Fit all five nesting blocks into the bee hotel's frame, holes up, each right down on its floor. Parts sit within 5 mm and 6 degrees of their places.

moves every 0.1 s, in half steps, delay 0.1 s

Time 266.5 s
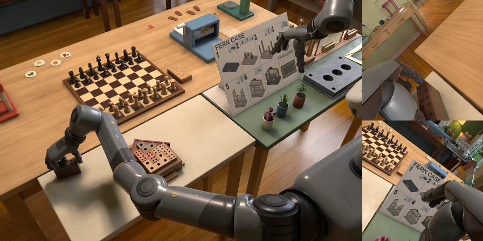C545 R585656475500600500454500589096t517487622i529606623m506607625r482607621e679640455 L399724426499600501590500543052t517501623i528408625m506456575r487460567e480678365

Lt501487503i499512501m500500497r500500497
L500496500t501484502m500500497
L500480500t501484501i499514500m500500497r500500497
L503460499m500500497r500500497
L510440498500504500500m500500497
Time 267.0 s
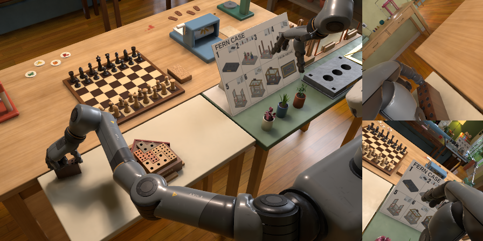C545 R585656475501600500454500589096t517487622i529606623m506607625r482607621e679640455 L399722426499600501590500543051t516501625i527410625m506456571r487460563e480677364

L519426498500512500500m500500497r500500497
L542428496499526497500
L568442493500540496500m500500497r500499497e479482412
L594466490500554496500e481484393
L611486487500562496500t503486502m500500497r500499498e490484388
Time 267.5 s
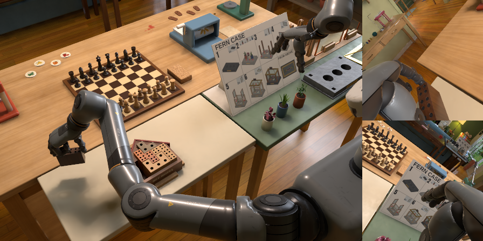C545 R585656475501600500454500589096t517487622i529606623m506607625r482607621e679640455 L408706425500600501597500526051t516501624i527410625m506456567r487459559e476673352

L619498489498568495500e499478393
L620500492499570493500
L620504492497568492500m500499499r500499499
L618500491496568494500
L609502491496562494500
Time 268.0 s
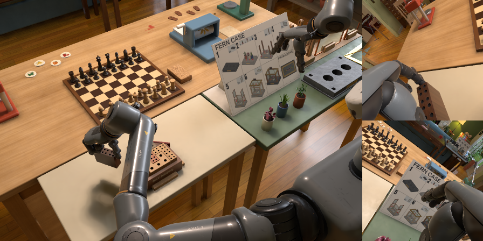C545 R585656475500600500454500589096t517487622i529606623m506607625r482607621e679641455 L442704423503600498592497460052t517501625i527410625m506455564r486458557e477665322

L593502492498554495500
L567504495498540495500
L543506499500526496500
L520506501499512497500
L506502501
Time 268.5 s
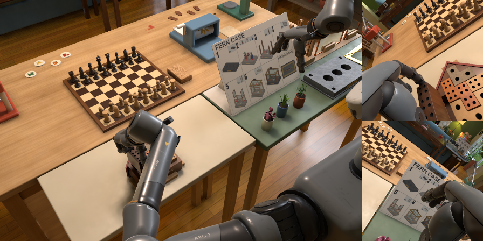C545 R585656475500600500454500589096t517487622i529606623m506607625r482607621e679641455 L461705421503600495570494429052t517501625i527410625m506455563r486457556e479659315

hold
L500500500501500498500
hold
hold
L500502500499498502500
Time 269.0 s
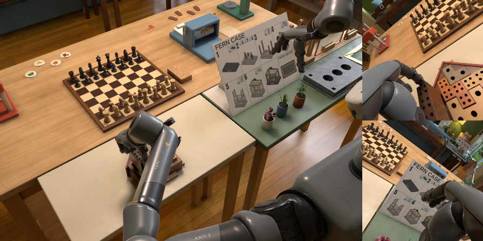C545 R585656475500600500454500589096t517487622i529606623m506607625r482607621e679641455 L461706422504600495570493428052t517501625i527410625m506455563r486457556e479659315

L501506503500498504500
L501514503
L500520500t501486501
L502522501
L504518502
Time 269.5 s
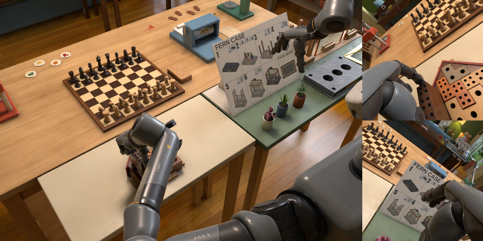C545 R585656475500600500454500589096t517487622i529606623m506607625r482607621e679641455 L461709422502600495570495429052t517501625i527410625m506455563r486457556e479661315

L503514504
L501512503
L498512504
L497512501
L500520496506500505500
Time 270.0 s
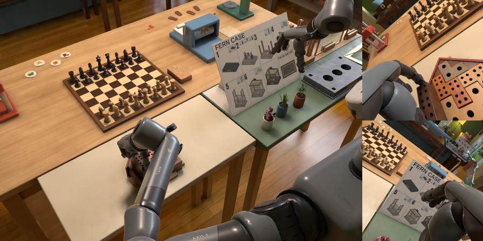C545 R585656475500600500454500589096t517487622i529606623m506607625r482607621e679641455 L462713423502600495570494429052t516501625i527410625m506455563r486457556e479664316

L504530491514500509500
L506534492510500507500
L503532495
L500526500
L500518500
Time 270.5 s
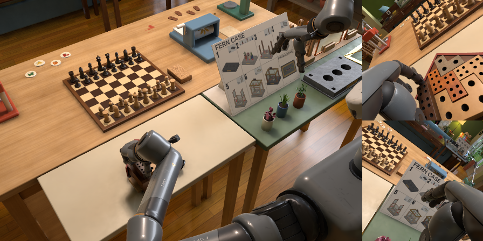C545 R585656475500600500454500589096t517487622i529606623m506607625r482607621e679641455 L462721421498600500570502429052t516501624i527410625m506455563r486457556e480665313

L500508500
hold
hold
hold
L500500500t501489501i499510500
Lt501496500i500503500
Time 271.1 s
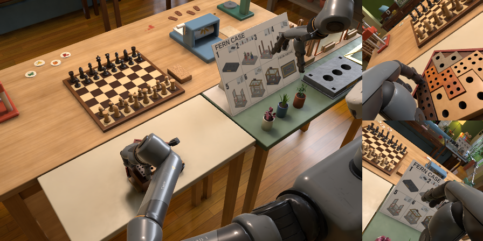C545 R585656475500600500454500589096t517487622i529606623m506607625r482607621e679641455 L462722421498600500570502429052t516501624i528410625m506455563r486457556e480665313

L500498500t500501500i500499500
Lt500502500i500499500
Lt500502500i500499500
Lt500502500i500498500
Lt500502500i500497500
L500498500i500496500m500500501r500500501
L500482500i501495500m500501505r500501505
L501464498t501500500m500500506
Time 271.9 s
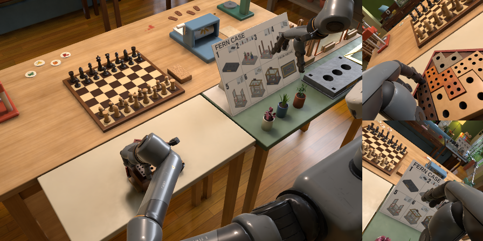C545 R585656475500600500454500589096t517487622i529606623m506607625r482607621e679641455 L462721422498600500570502429060t516506624i528403625m506455565r487458558e480664313

L499448493t501501500i500497500m500500506r500501505
L495438487m500500506r500501505
L491430469m500501505r500501505
L486426451499500497500
L486428442m500500502
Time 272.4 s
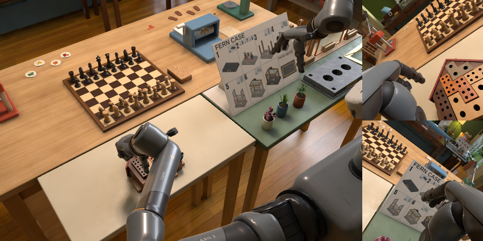C545 R585656475501600500454500589096t517487622i529606623m506607625r482607621e679641455 L461706417498600501570502429062t517507624i528400625m506456573r487459565e483654309

L488434447499500497500
L491450460499500497500
L493468474
L493486488
hold
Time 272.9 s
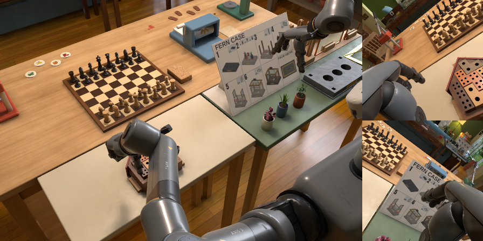C545 R585656475500600500454500589096t517487622i529606623m506607625r482607621e679641455 L458692406499600500570501429062t517507624i528400625m506456575r487459566e498629301

L500500500
hold
hold
hold
hold
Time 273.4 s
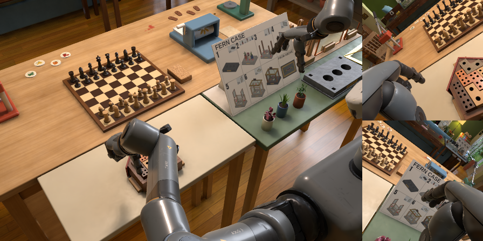C545 R585656475500600500454500589096t517487622i529606623m506607625r482607621e679641455 L458692406499600500570501429062t517507624i528400625m506456575r487459566e498629301

hold
hold
hold
hold
hold
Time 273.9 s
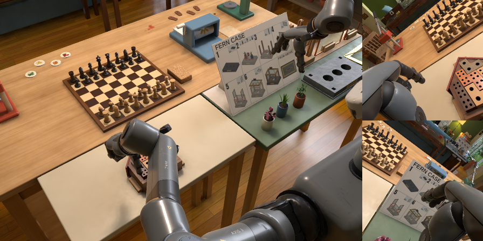C545 R585656475500600500454500589096t517487622i529606623m506607625r482607621e679641455 L458692406499600500570500429062t517507624i528400625m506456575r487459566e498629301

done
